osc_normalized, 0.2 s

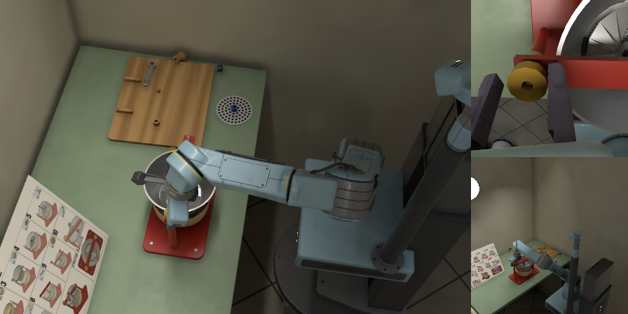R 511 257 195, 25 4 -97, 21 -98 1, 43. Base. Camera 324 932 1473, 4 -55 -84, -99 -13 4

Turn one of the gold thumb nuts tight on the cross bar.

[0.039, 0.023, -0.010, -0.120, 0.267, 0.481, -0.20, 0.000, 0.000, 0.000]
